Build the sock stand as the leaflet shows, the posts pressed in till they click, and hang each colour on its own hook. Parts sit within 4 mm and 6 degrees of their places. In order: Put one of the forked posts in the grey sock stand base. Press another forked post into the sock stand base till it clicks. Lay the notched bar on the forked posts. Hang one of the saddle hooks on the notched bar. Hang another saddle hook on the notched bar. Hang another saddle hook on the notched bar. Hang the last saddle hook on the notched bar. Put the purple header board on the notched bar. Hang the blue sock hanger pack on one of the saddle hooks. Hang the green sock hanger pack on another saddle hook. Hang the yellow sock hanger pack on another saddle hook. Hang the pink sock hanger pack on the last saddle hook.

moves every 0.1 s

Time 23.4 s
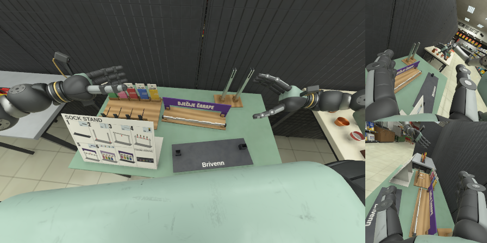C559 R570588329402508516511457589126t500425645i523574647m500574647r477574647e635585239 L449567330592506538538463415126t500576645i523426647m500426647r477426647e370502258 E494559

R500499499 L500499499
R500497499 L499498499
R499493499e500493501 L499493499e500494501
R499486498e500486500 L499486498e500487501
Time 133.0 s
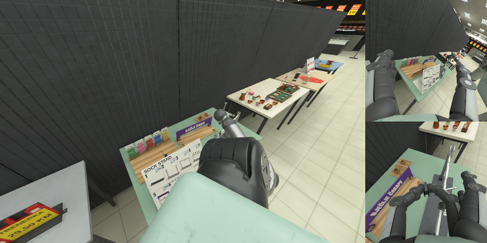C540 R579642436539558571589497454000t500489644i523578645m500507646r477579645e578618308 L391574247523507597591463481126t500576645i523426647m500426647r477426647e402508140 E440540

R540503507500520499500e505484522
R536506506500519499500e503485523
R529511504501517499500e497490522
R520512502501514499500e493495518
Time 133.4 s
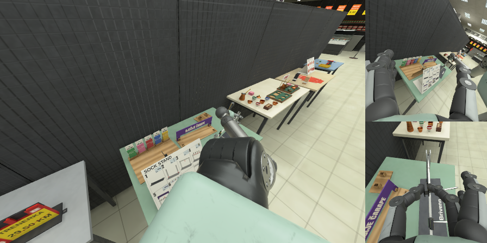C540 R594646439558558557572496431000t500489644i523578645m500507646r477579645e578613317 L391574247523507597591463481126t500576645i523426647m500426647r477426647e402508140 E440540

R510507500500508500500e495497511
R503501499500503500500e499498505
R501499498
hold
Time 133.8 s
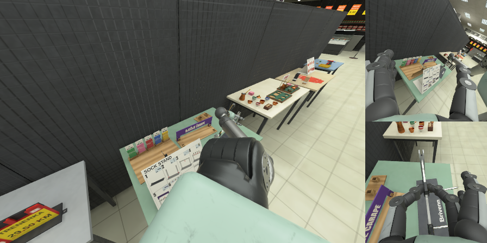C540 R597648439563557553567496426000t500489644i523578645m500507646r477579645e577612320 L391574247523507597591463481126t500576645i523426647m500426647r477426647e402508140 E440540

hold
hold
hold
hold
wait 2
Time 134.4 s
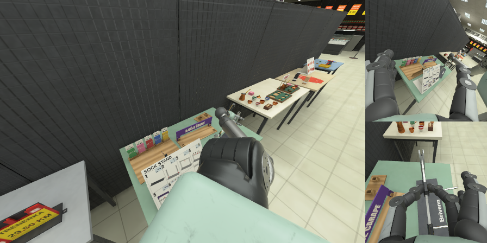C540 R597648439563557553567496426000t500489644i523578645m500507646r477579645e577612320 L391574247523507597591463481126t500576645i523426647m500426647r477426647e402508140 E440540

R500505499501501500500
R500512500502502501500
R500516500e491508502
R500515500e491508501
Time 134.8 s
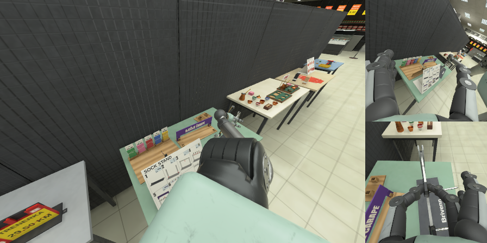C540 R597654439563557553566498425000t500489644i523578645m500507646r477579645e575614321 L391573247523507597591463481126t500576645i523426647m500426647r477426647e402508140 E440540

R500515498
R500512498
R501508498
R501502499
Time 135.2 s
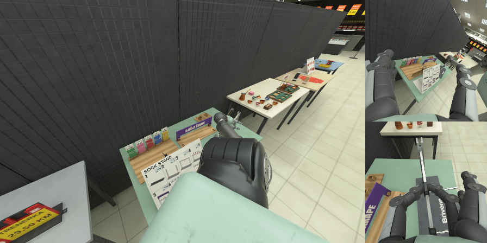C540 R597658439563557553566498425000t500489644i523578645m500507646r477579645e574615321 L391573247523507597591463481126t500576645i523426647m500426647r477426647e402508140 E440540

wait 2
Rt500509496m500486493
Rt500503499m500495498
Rt500499500m500501500
hold
Rt500499500
Rt500499500m500500499
Rt500497500m500502500
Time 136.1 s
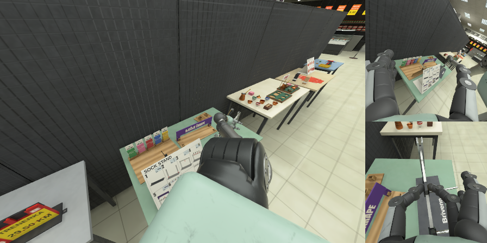C540 R597658439563557553566498425005t500487645i523578645m500510646r477579645e574615321 L391574247523507597591463481126t500576645i523426647m500426647r477426647e402508140 E440540

Rt500492500i500508496m500508500r500508496
Rt500491500i500514492m500510500r500514492
Rt500494500i500516491m500507500r500517489
Ri500513491r500515489
